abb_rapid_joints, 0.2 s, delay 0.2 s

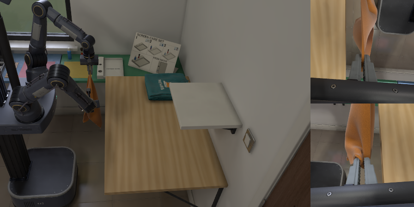R joints 6 43 2 115 52 37 31, 407 -39 951, -1 77 -64, 99 10 11, 8. L joints -49 23 -31 105 -11 62 114, 404 114 1097, 0 4 -100, -100 0 0, 4. Torso joints 592. Base. Camera 531 -1453 2172, 15 75 -64, 99 -13 9
T_ROB_R: MoveAbsJ [5.9,43.1,2.3,114.8,52.0,37.2,30.6], vmax, fine, tool0;
T_ROB_R: g_MoveTo 7.5;
T_ROB_L: MoveAbsJ [-48.7,23.4,-31.2,105.0,-10.5,62.3,114.2], vmax, fine, tool0;
T_ROB_L: g_MoveTo 4.0;
Set_torso [592.1];
Set_base [0.0,0.0,0.0];

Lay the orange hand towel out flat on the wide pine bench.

T_ROB_R: MoveAbsJ [11.8,46.8,5.3,115.2,57.0,38.9,26.4], vmax, fine, tool0;
T_ROB_R: g_MoveTo 31.5;
T_ROB_L: MoveAbsJ [-48.7,23.4,-31.2,104.9,-10.5,62.4,114.2], vmax, fine, tool0;
T_ROB_L: g_MoveTo 5.9;
Set_base [-0.2,-0.2,0.0];
